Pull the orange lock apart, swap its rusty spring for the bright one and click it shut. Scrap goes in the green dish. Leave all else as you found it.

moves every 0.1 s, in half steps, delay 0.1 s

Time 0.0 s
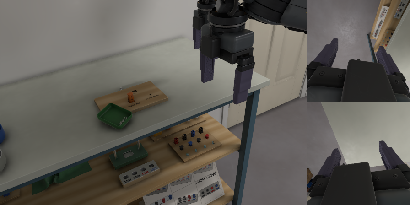C534 R539589449500600500455500589094e543495519 L532575366500600500455500589094e614550342

hold
B501500497
B505501491
B511503482
B517504473
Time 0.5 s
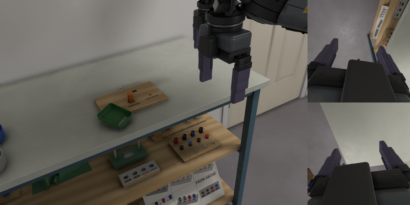C534 R539589450500600500456500590094e544495519 L530575367500600500456500590094e612550342

B522505464
B526506456
B530506448
B534507442
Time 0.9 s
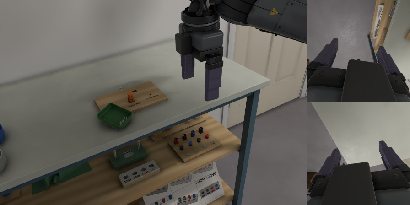C534 R537589453500600500467500595094e550495521 L519575372500600500468500595094e599550338

B538508437
B540508432
B543508427
B545508424
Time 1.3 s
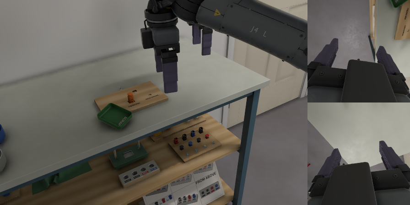C534 R535589459500600500487500599094e561495523 L500575383500600500487500599094e573550334

B546508422
B547508421
B546509422
B546509422
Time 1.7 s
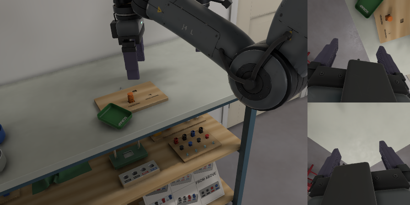C534 R535589467500600500512500599094e575495523 L483575402500600500512500599094e541550336

B545508424
B543508428
B540507433
B537507437
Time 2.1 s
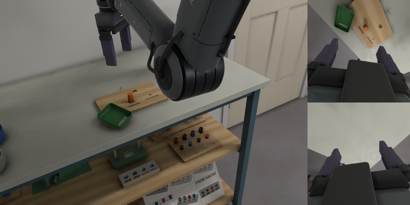C534 R536589475500600500534500594094e588495519 L470575423500600500535500594094e512550345

B533507443
B529506450
B525505458
B520505466
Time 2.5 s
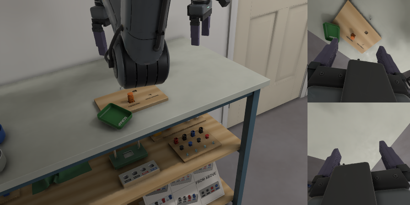C534 R538589480500600500550500587094e598495514 L464575440500600500550500587094e491550357

B515504474
B510502483
B504501492
hold
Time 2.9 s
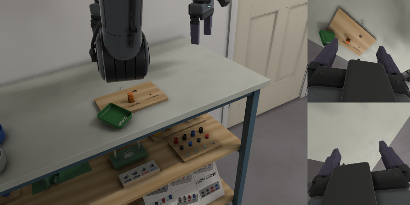C534 R539589482500600500556500583094e602495512 L463575447500600500556500583094e482550364

hold
hold
hold
R479504482500490504460 L517512495517518513460
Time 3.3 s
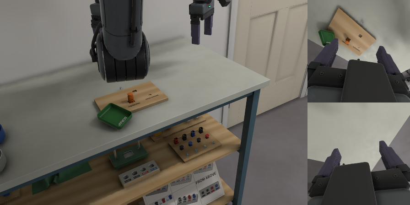C534 R540589481500600500556500583094e602495511 L463575447500600500556500583094e482550364

R458508463500478511460 L535524487535536526460
R444512445501472515460 L545532476541548534460
R433512443502470518500 L549532482545556540500
R437510451501472515500 L543528486538554535500
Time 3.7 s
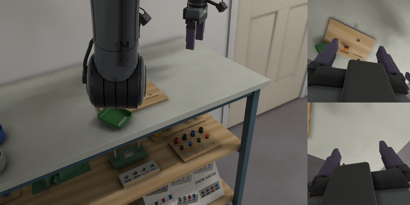C534 R530591473491600500541504591089e599504509 L471580444483595527578496563087e481553346

R449510460501476513460 L533524485524546528460
R457508465502478511467 L528520489517540523468
R460508464500478511500 L526520488515540523500
R443514453499472515500 L519530477511552528500
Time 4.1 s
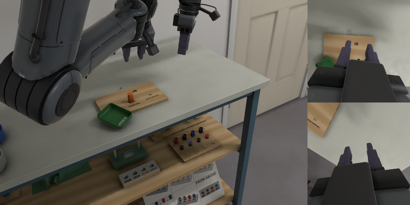C534 R519593463482598498522506597034e594515505 L478585441476583551594507532034e456545331

R428518441501466520500 L509536469505564532500
R426518434501464520500 L500536466497570526500e463464456
R429518438501464520500 L493534468487572517500e484478441
R435518446499468519500 L486532469485568507500e476470466
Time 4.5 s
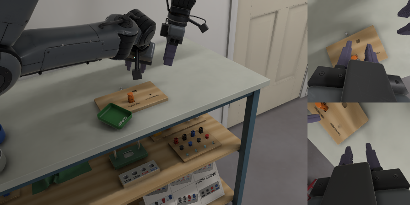C534 R503597450470595492495507600034e590525499 L480593435488578561595527484034e438532329

R442518455500472517500 L476526474481560499500e465462496
R445518458501474515500 L470524476479556494500e461460518
R444522456501472515500 L466528477477562487500e458460538
R439526452500468517500 L460530477475570482500e460460562
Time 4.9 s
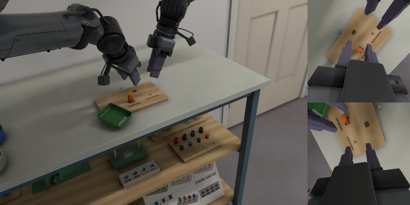C534 R490602439461591485472505596034e584532494 L475599429515586549577521439034e431525326

R446526461501472515500 L461522484478562479500e470466570
R462526475502480511500 L473512492484544481500
R483518487500490506500 L488506498490526488500
L496502500
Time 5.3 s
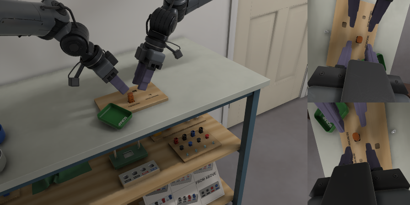C534 R480608432456587478455500589034e577537490 L468604425543587525548502412034e425518339

R500500500
hold
L499500502500500500500
R493510495495500509500 L509506505504500489500
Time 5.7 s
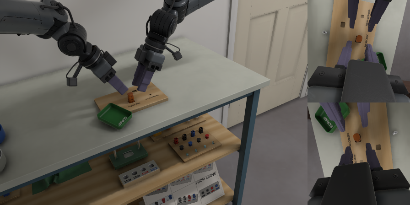C534 R480608432456587477455500589034e576538490 L468604425544587523546500411034e424517341

R485522488490500522500 L520514509511500476500
R481526487488500526500 L524520509516500469500
R481524489486500527500 L524520509518500468500
R481518493490500522500 L516516508513500475500
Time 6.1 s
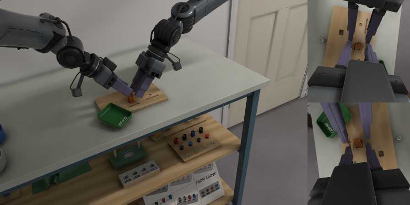C534 R476612429443577471454500589034e580538488 L472607427559575530545500411034e427521340

R489512496495500513500 L511510506507500486500
R495506496 L505506504504500495500
hold
hold
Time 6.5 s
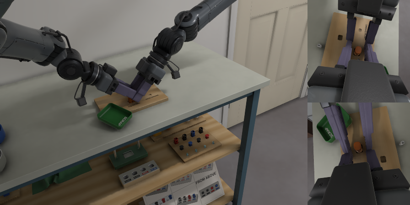C534 R474615428437571468454500589034e581539486 L474609428566567534545500411034e429524341

hold
R499500502499500502466 L500500500500500500466
hold
R500500500
hold
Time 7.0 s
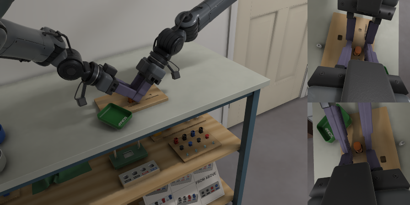C534 R474615429437570468454500589034e581539486 L474609428566567534545500411034e429524340

hold
hold
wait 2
L500498500
L500494500
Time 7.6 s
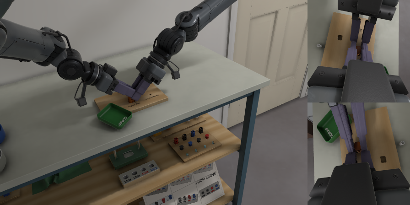C534 R474615428437570468454500589015e581539486 L474609428566567534545500411014e429524340

L500488500
L500482500
L501476503
R501508503501502496500 L499474502
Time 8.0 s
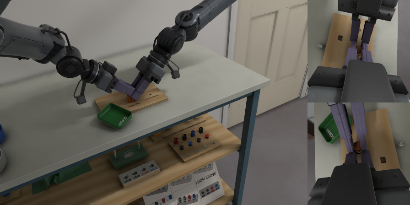C534 R474614429437570468454500589015e582539486 L474607429566567534545500411014e429524340

L499484497
R500500500500500500500 L501492498
L500498500
hold
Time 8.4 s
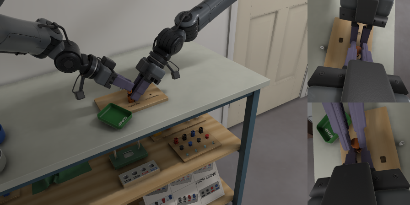C534 R474615429437571468455500589015e581539486 L474603428566567534545500411014e428522338

hold
R501490498 L475486493
R501478498502498501500 L448472485
R495468496509488505500 L421468477497500501500
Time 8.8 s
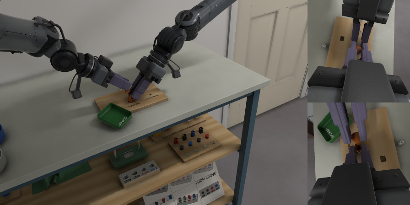C534 R475613428437571468455500589015e581539486 L470601427566567534545501411014e427521338

R492462493521476512500 L403470475497500503500
R485466482537458522500 L395474474
R478474468550442531500e464496517 L399478473499500502500
R470480461560434539500 L422484480499500502500
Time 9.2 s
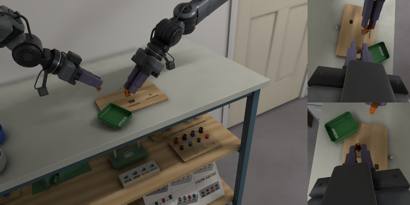C534 R472606425436569467436475572015e580537489 L449595422565569533546500411014e422513335

R468488459564430545500 L449490488
R472494460567430548500 L479496494
R473496462568432553500 L494500498
R476500466567436555500
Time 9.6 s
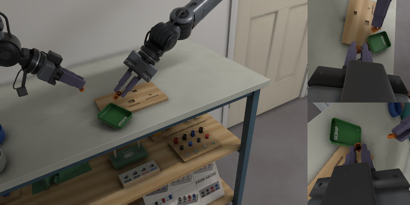C534 R465603416430563465431428508015e570538490 L439593419564569533545500411014e419509335

R477502470570438558500
R480502473572442560500
R483504477573446563500e461502496
R487506483574452566500e462504492
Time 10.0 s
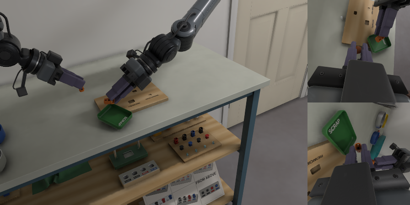C534 R460604410422549461480421442015e561539490 L439593419564569533545500411014e419509335

R490506488571458567500e469506486
R495508492568466565500
R498510495564474564500
R500508496554480556500
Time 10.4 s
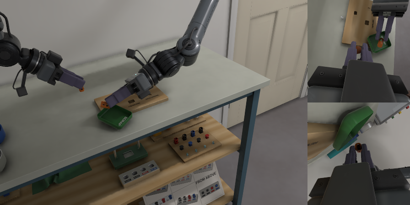C534 R458605407414529457533467412015e554540487 L439593419564569533545500411014e419509335

R501506498539488544500
R500504500521494525500
hold
R499500502502500501500
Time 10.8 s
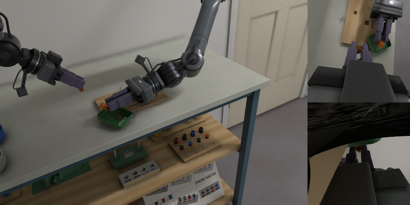C534 R458606407412515455545500411015e551543481 L439593419564569533545500411014e419509335

hold
hold
hold
hold
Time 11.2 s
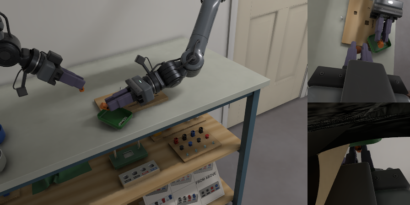C534 R458606407412516455545500411015e551543481 L439593419564569533545500411014e419509335

R500498500484504481500
R500494500465510462500
R501492503451518448500
R503492503442524438500e517484528
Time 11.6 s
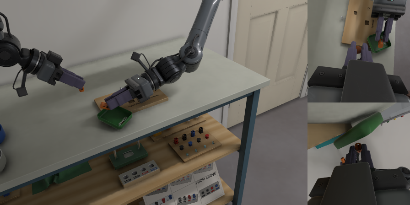C534 R458606407413523456540482410015e553542484 L439593419564569533545500411014e419509335

R506492507434530435500e518486526
R508492512429538433500e525490518
R513494516427546433500e532494512
R516496521428552435500e533496508
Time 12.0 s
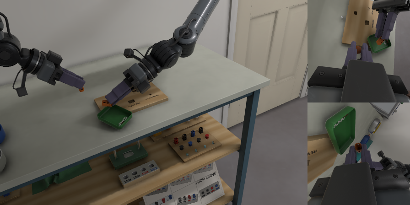C534 R460604409421546460490425434015e558539489 L439593419564569533545500411014e419509335

R520498527428556440500e536496507
R523498530430560442500
R524500534431564445500
R527502538432568447500
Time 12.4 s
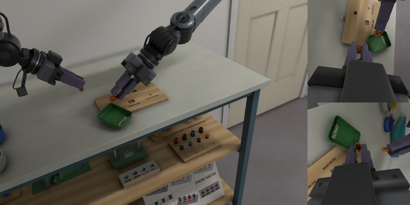C534 R464603415429561464436423497015e566538490 L439593419564569533545500411014e419509335

R530504539433570450500
R530510541432572454500
R528520540435572457500
R525528535439568463500e532498493
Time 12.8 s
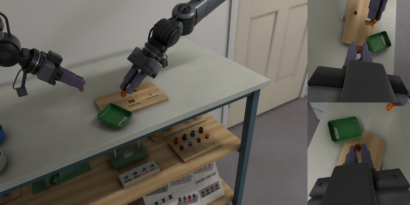C534 R471605424435569467432467566015e576538490 L439593419564569533545500411014e419509335

R518532521457550473500
R507530509475528487500
R501518503489512494500
R500506500
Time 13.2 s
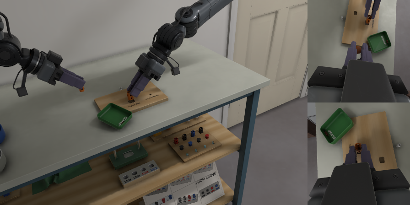C534 R474612428437571468454500589015e581538487 L439593419564569533545500411014e419509335

hold
hold
R501504498
R500510500
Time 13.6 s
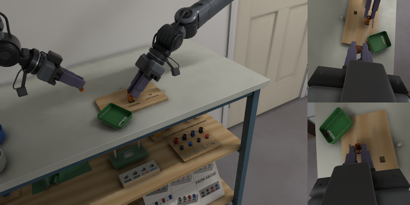C534 R474612428437571468455500589015e581539487 L439593419564569533545500411014e419509335

R500510500
R500508500
R500508500
R500506500
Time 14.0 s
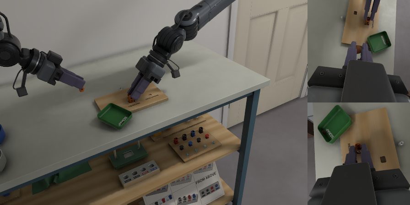C534 R474614428437571468455500589015e581539486 L439593419564569533545500411014e419509335

hold
hold
R500500500499500502515
hold
R500500500500500500500
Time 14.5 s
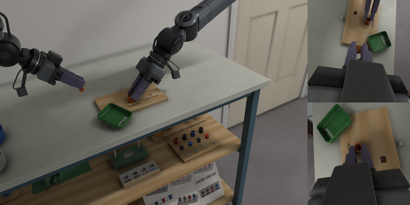C534 R474614428437571468455500589015e581539486 L439593419564569533545500411014e419509335

hold
hold
hold
R500498500499502497500
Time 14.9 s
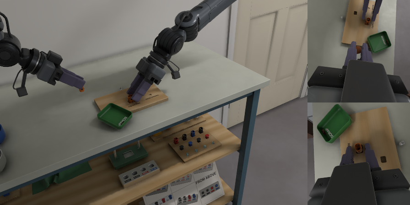C534 R474615428437571468455500589030e581539486 L439593419564569533545500411014e419509335

R503486503497516490500
R505470510494534481500
R501460522491550473500
R493458531489560466500
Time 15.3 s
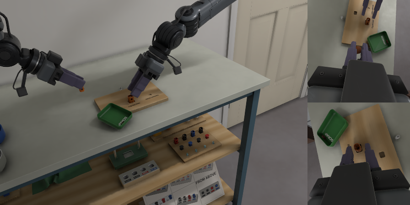C534 R475610430440576477472507596030e582539485 L439593419564569533545500411014e419509335

R483464541488564464500
R474474548488566464500
R469486550490564464500
R466498551490564464500
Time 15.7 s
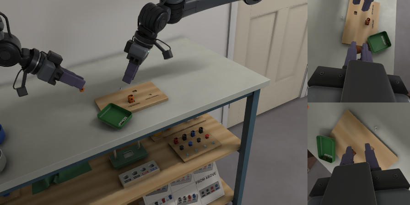C534 R470603440455589495524517596030e578545476 L439593419564569533545500411014e419509335

R469514548489566462500
R471526543489564462500
R476534532488560464500
R483540524489556466500
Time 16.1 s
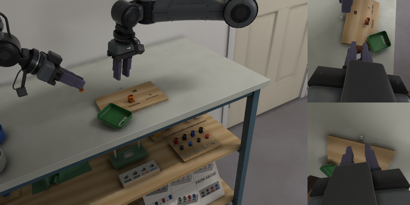C534 R463606450482598503570511571030e561554448 L439593419564569533545500411014e419509335

R489536513493544474500
R494526504495532483500
R499514502499518491500
R500506500
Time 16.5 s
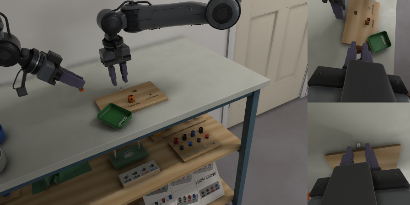C534 R461613452500600500589500546030e548553442 L439593419564569533545500411014e419509335

R500502500500500500500
R500500500
hold
R499508497
R499516497
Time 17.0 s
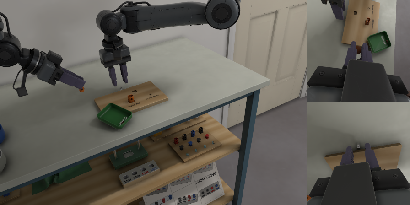C534 R461614452500600500589500545030e548553442 L439593419564569533545500411014e419509335

R500520500
R502520501
R501516498
R499510497
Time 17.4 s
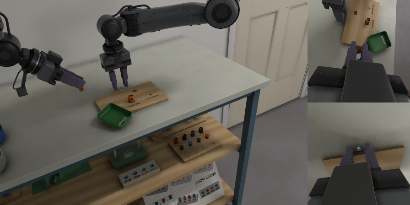C534 R461618452500600500589500545030e548553445 L439593419564569533545500411014e419509335

R500506500
hold
hold
hold
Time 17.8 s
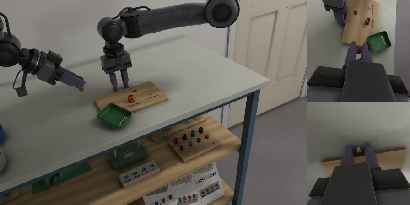C534 R461619452500600500589500545030e548553445 L439593419564569533545500411014e419509335

R500500500500500500470
hold
hold
hold
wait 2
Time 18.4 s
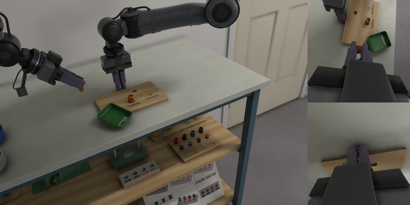C534 R461619452500600500589500545007e548553445 L439593419564569533545500411014e419509335

R500498500
R501480496
R503460491
R512448474
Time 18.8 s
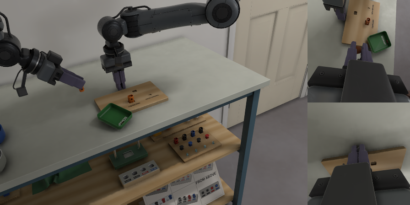C534 R461617452500600500589500545006e548553444 L439593419564569533545500411014e419509335

R520446456
R528460440
R532476431
R532492431
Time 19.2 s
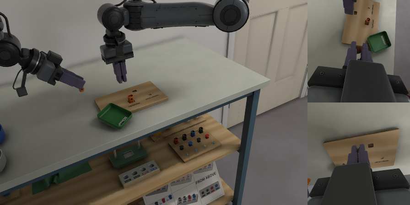C534 R465607445499600500589501545007e553554435 L439593419564569533545500411014e419509335

R530506436
R521516454
R512520473
R505514487
